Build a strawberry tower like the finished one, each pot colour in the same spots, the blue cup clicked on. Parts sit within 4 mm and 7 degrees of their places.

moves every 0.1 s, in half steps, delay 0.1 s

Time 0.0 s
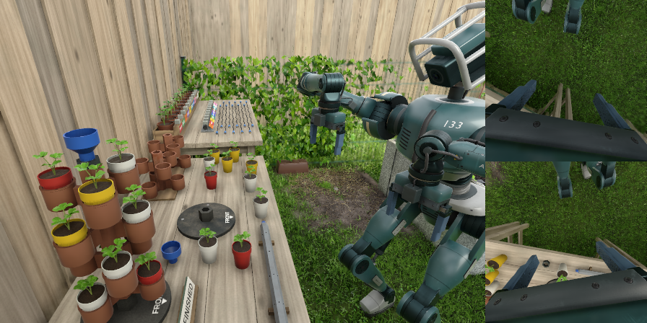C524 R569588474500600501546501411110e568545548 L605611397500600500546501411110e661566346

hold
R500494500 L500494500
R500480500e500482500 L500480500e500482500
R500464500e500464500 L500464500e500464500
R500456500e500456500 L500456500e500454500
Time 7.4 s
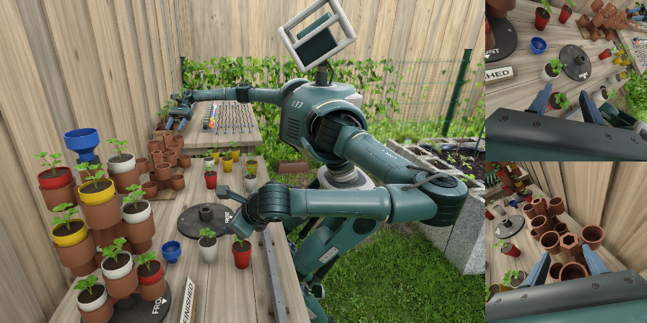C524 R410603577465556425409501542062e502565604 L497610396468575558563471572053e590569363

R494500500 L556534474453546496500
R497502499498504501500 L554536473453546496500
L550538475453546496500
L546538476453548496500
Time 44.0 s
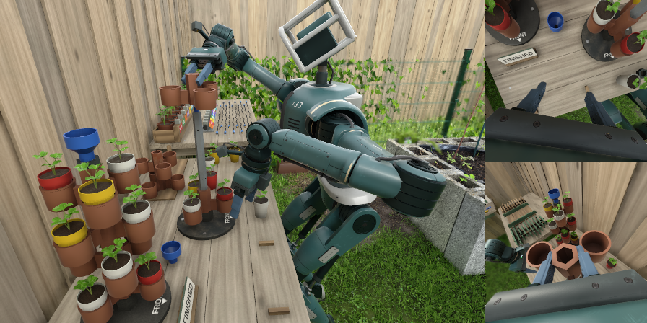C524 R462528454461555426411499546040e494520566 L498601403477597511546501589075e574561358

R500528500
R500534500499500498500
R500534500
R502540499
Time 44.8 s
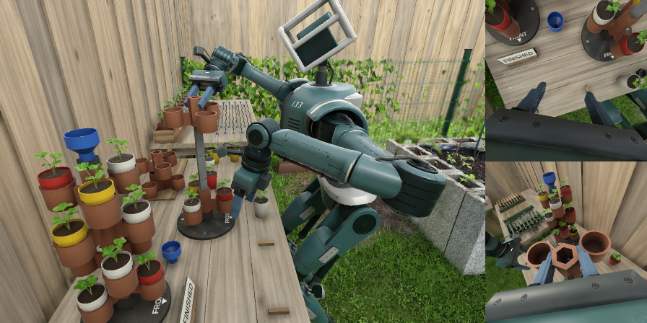C524 R462550454462555426411500546040e490528569 L498601403477597511546501589075e575561358

R500606500e484536504
R501608502e483542501
R501608502
R500608500
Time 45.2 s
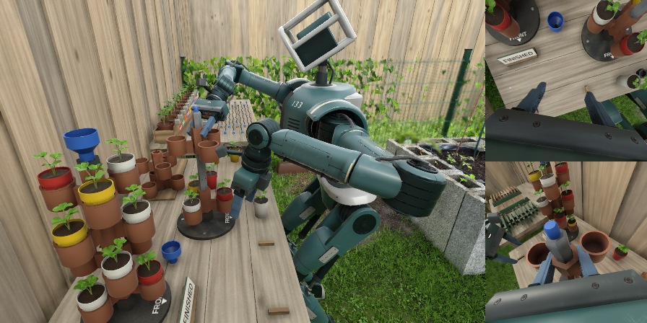C524 R462574454462555426411500546040e486537570 L498601403477597511546501589075e575561358

R500606500
R500600500e484568498
R500592500e489562494
R502570499
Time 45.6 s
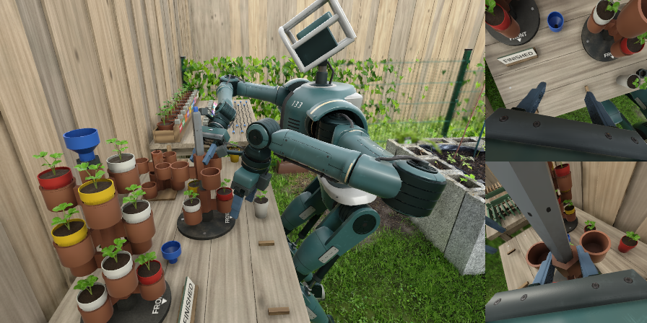C524 R462596454462555426411500546040e483553569 L498601403477597511546501589075e575561358

R500542500
R501518502
hold
R500500500
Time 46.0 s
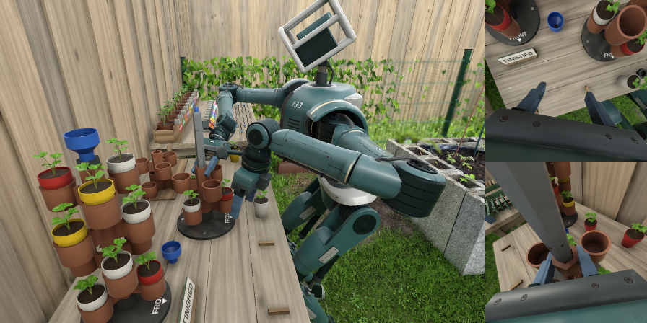C524 R462601454462555426411500546040e482558569 L498601403477597511546501589075e574561358

hold
hold
hold
R500500500500500500518
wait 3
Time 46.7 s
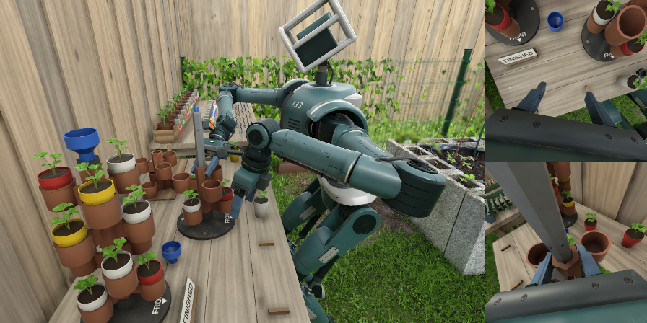C524 R462601454462555426411500546055e482558569 L498601403477597511546501589075e574561358

R502498504 L499500503
R512484523 L492498527502502499500
R522466547502502499516 L483496557502504499500
R524466562509512496500e519454544 L479494583499506498500
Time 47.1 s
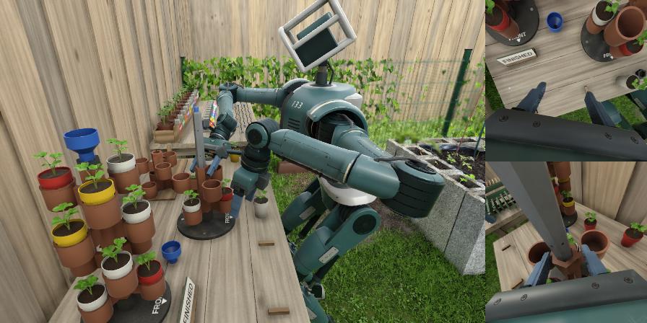C524 R464599458462555426411500546059e484555574 L497600406477597512546500589075e568561358

R519474566518520490500e519442529 L479494594500506500500
R513484573522526486500e521442528 L481494599501506502500
R510488585522528484500e527450532 L485494604501506502500
R508492596521528483500e533458542 L490496604500508500500
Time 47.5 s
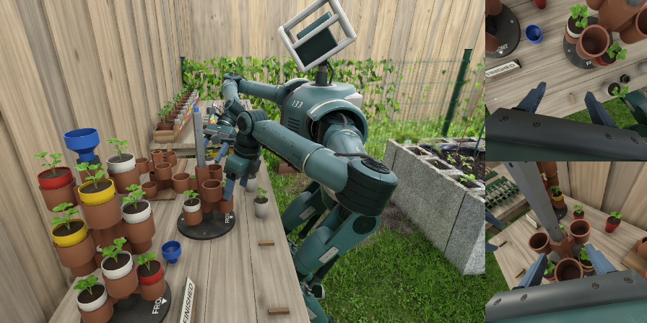C524 R468594473456567440419499559074e489544581 L492599427478597512550501586075e544559360

R504496602520528481500e537468552 L494498604500508500500e388484543
R502500608520528481500e541478556 L501502604503506501500e393482554
R500502613519528479500e545488559 L505504604503506501500
R499506611517528480500e546494557 L509508603500508500500
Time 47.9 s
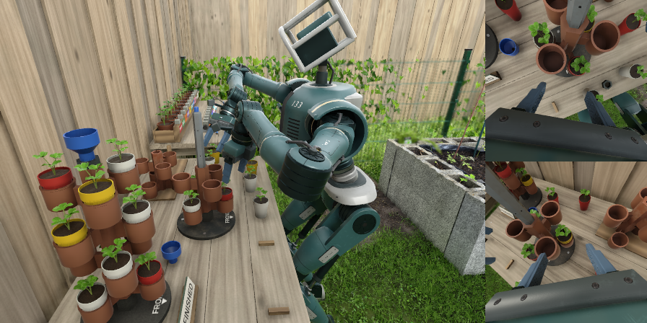C524 R469593496455580460433500575074e497539594 L491599450478596514555501584075e520556372

R498510609517528478500e546498552 L513510603500508500500
R496512608516528476500 L519516601503506501500
R494514604514528477500 L522522599503506501500
R493518603514528477500 L526528598502506499500
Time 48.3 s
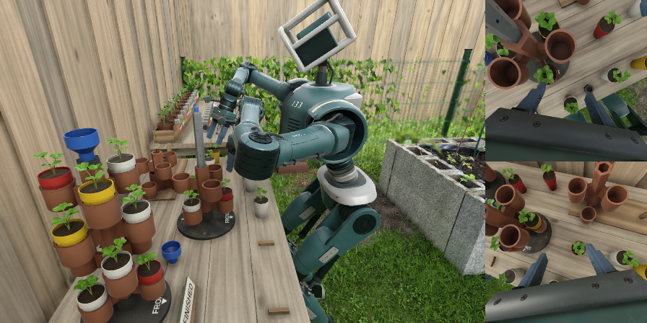C524 R468595519463591479450500587074e507540605 L494602472478596516559501581075e500555391

R493522603513526475500 L527532595502506499500
R491526602511526474500e536516533 L528536592503506501500
R490530600509528475500e531516526 L527542590501506502500
R488532601507528475500e530516524 L525546589501506502500
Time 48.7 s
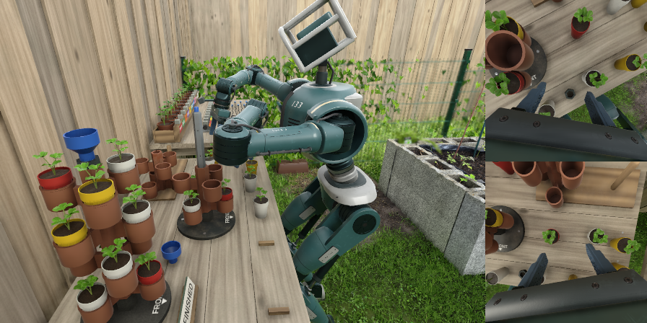C524 R466600541478597493468500595074e514544612 L500609493478596517562500578075e489558414

R488538601507528475500e524522520 L521548587503506501500
R487542599507526475500e518524516 L518544568503508501500
R487546597504526474500e511522511 L514538548503508503500
R487546592502528473500e505520507 L506524526
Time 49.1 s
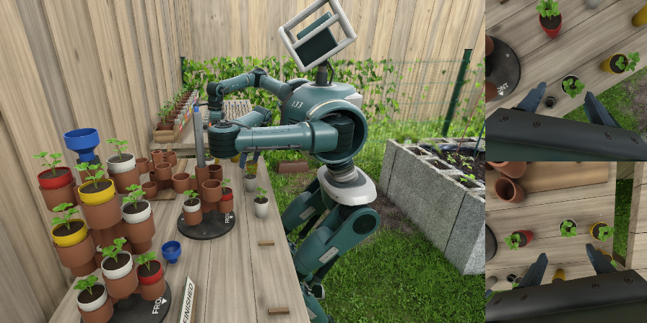C524 R463608563497600500488500599074e519549616 L504619509478596519566500575075e486564430

R488546585502528473500e499518503 L501508508503502501500
R491544571501528476500e490512496
R494540557499526477500
R496528536498522479500
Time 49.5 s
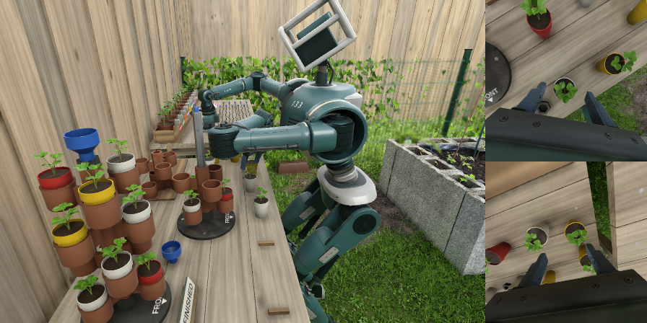C524 R461618580516599499510500600074e517552616 L505621511477595521567500574075e486565431

R499518518499518483500
R500508504501510491500
hold
R499498498500500500500
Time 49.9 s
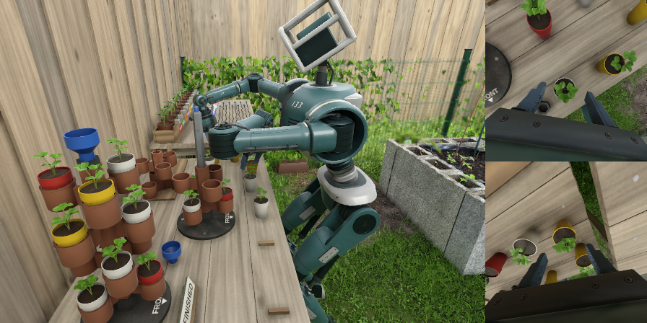C524 R461621584526596496520499598074e515553614 L504621511477595521567500574075e486564431

hold
L500502500
R500500500 L501520502
L501540502
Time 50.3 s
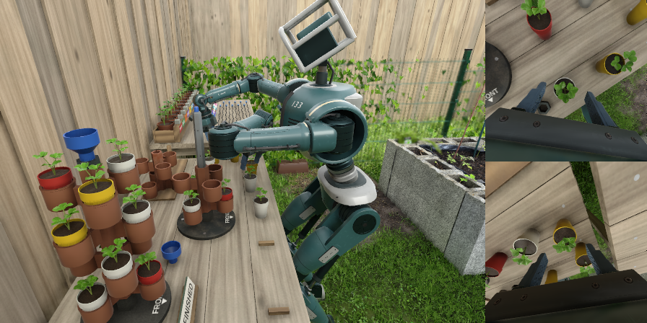C524 R461621583526596496520499598074e514553614 L504622511477595521567500574075e486565431

L499554503
L498556501
L500548500e502518506
L500536500e502510504
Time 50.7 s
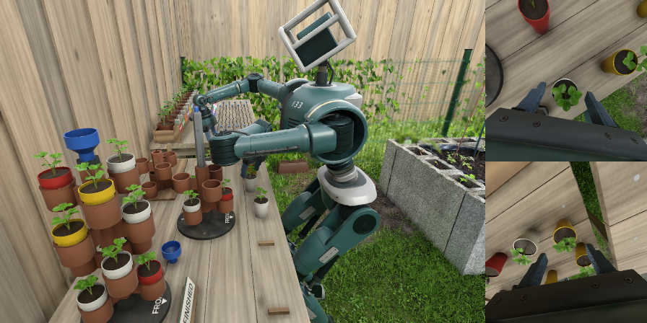C524 R461621583526596496520499598074e515553614 L505633512477595521567500574075e487571432

L500520500e503512501
Le502508499
hold
L500500500500500500478
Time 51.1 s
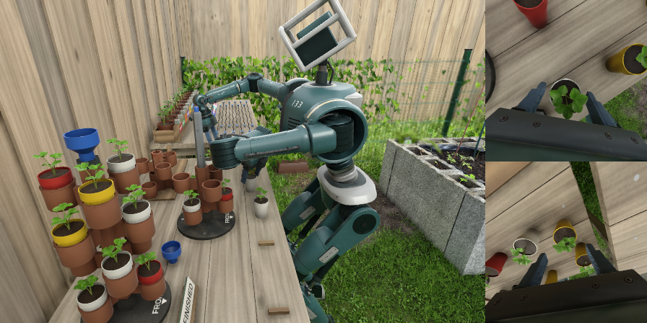C524 R461621583526596496520499598074e514553614 L505637512477595521567500574075e487573432

hold
hold
hold
hold
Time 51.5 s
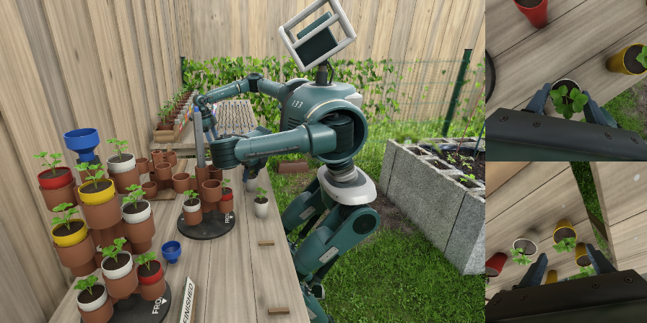C524 R461621583526596496520499598074e514553614 L505637512477595521567500574056e487573432

hold
L497478493500500500496
L495454483
L490438465
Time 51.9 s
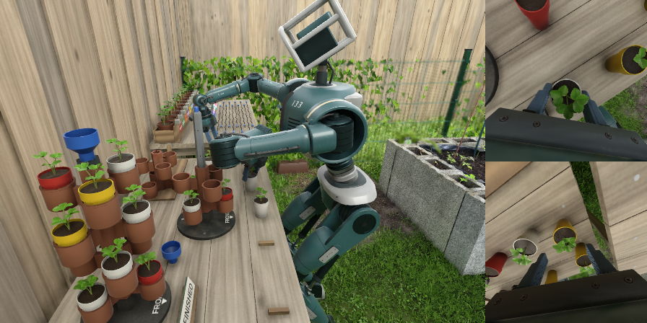C524 R461621583526596496520499598074e514553614 L504632510477595521567500574055e487570430

L486430445
L483426433
L482428432
L480430432
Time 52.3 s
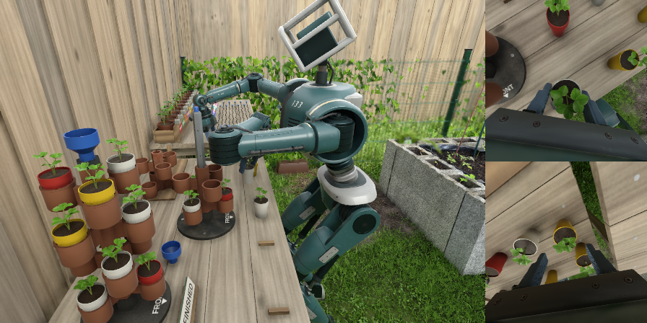C524 R461621583526596496520499598074e514553614 L501616497477595521567500574055e489560414

L479430431498500501500
L479428429
L479428431e545460422
L479430431e551464424
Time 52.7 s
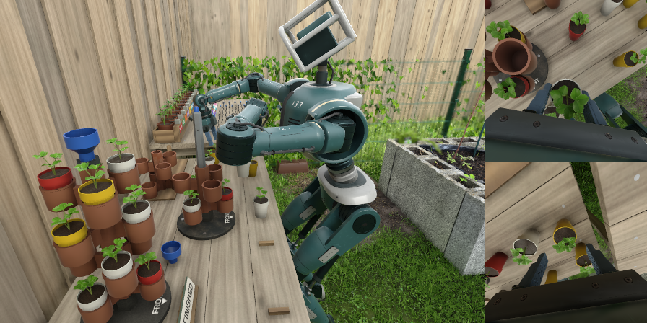C524 R461621583526596496520499598074e514553614 L496601481477595521567500574055e498552396

L478430433
L474428433
L472428434
L468432433
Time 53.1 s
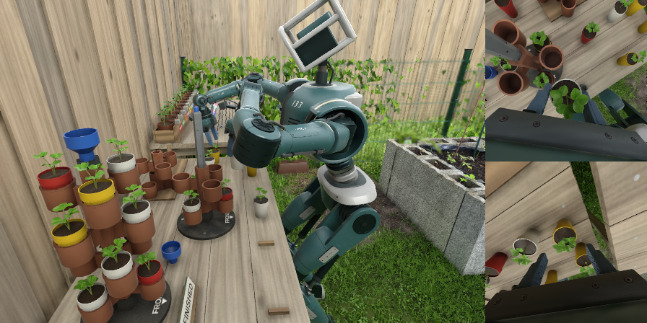C524 R461621583526596496520499598074e514553614 L491585467477595520567500574055e509547382

L459440433
L448456429
L440478430498498501500
L440514436
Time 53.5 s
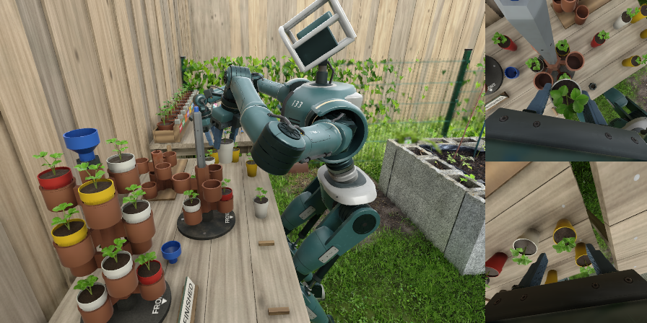C524 R461621583526596496520499598074e514553614 L481576451478595520567500574055e518548374

L447544446
L466558465
L485552485
L497532497
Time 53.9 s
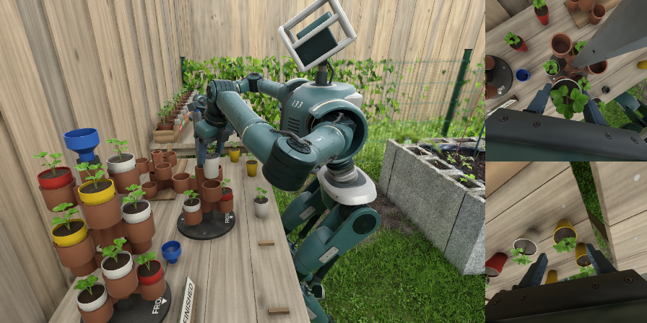C524 R461621583526596496520499598074e514553614 L473586443478596519567500575055e522555370

hold
hold
hold
R501522502 L500518500
R503544503498502501500 L500536500502500499500e508508494
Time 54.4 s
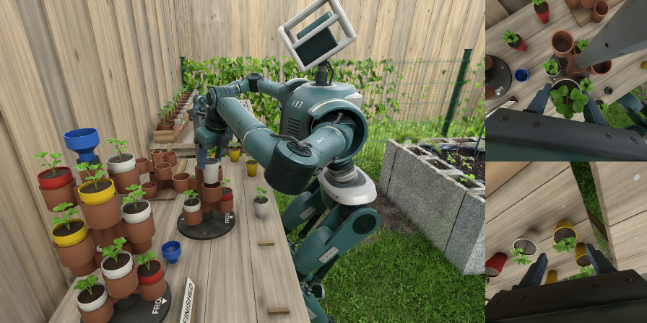C524 R461622583526596496520499598074e514553614 L473588443477595519567501575055e522556370

R503556501 L500548500
R501556502 L503548501
R500548500 L502544499
R500536500 L500536500
